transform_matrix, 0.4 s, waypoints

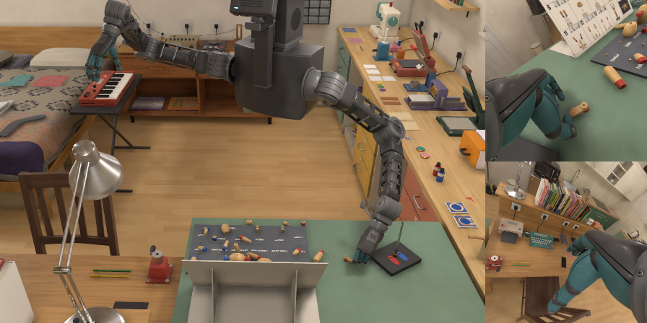R 478 -434 609, 0 0 -100, 100 0 0, 96, tips 15 -12 123, 21 106 124, 4 106 125, -13 107 122. L 299 508 24, 2 -26 -97, -100 -7 -1, 18, tips 16 -24 106, 17 -69 107, 6 -43 74, -10 -40 66. Base. Camera 1553 795 1186, -73 -45 -52, -52 85 0
right matrix: 0.000 1.000 0.000 0.478 1.000 0.000 0.001 -0.434 0.001 0.000 -1.000 0.609; gripper: 0.096; thumb: 0.015 -0.012 0.123; index: 0.021 0.106 0.124; middle: 0.004 0.106 0.125; ring: -0.013 0.107 0.122
left matrix: 0.065 -0.998 0.024 0.299 -0.964 -0.069 -0.257 0.508 0.258 -0.007 -0.966 0.024; gripper: 0.018; thumb: 0.016 -0.024 0.106; index: 0.017 -0.069 0.107; middle: 0.006 -0.043 0.074; ring: -0.010 -0.040 0.066
base: 0.000 0.000 0.000

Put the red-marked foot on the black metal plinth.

right matrix: 0.000 1.000 -0.001 0.478 1.000 0.000 0.001 -0.434 0.001 -0.001 -1.000 0.609
left matrix: 0.063 -0.998 0.029 0.299 -0.966 -0.069 -0.251 0.490 0.252 -0.012 -0.968 -0.005; gripper: 0.017
